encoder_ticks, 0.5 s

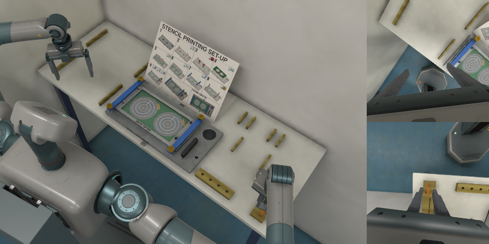R joints 103 101 -100 120 -91 93 35, 356 -587 90, 0 0 -100, 27 96 0, 31. L joints 107 61 -91 122 -76 98 -83, 483 323 209, 0 0 -100, 57 -82 0, 128. Torso joints 683. Base. Camera -203 -545 1339, 50 26 -83, 46 -89 0
3215,3195,909,3413,1010,3104,2443,31,3264,2748,1017,3436,1188,3159,1098,128,683,0,0,2048

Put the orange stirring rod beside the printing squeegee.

3214,3194,909,3412,1011,3104,2443,7,3264,2748,1017,3436,1188,3159,1098,128,683,0,0,2048
